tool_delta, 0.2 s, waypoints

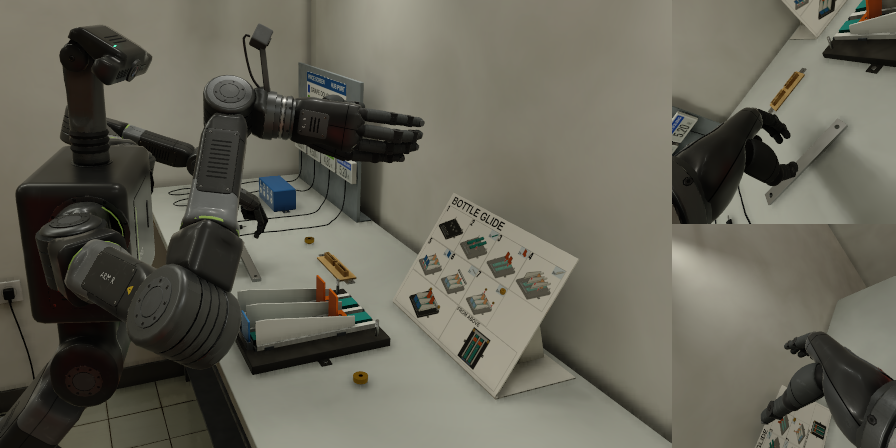R 74 174 912, 75 11 65, 64 8 -76, 96, tips 15 -12 123, 21 106 124, 4 106 125, -13 107 122, -28 104 102. L -230 623 1599, 1 100 4, -100 2 -7, 38, tips 15 -21 124, 24 -73 125, 6 -74 125, -10 -40 66, -21 -39 60. Base. Camera 721, 1 35 94, 100 -2 0

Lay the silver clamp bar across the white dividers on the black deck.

R500500500 L492500530499503478501t500500500i500501500m500501500r500500500l500500500 B500500500
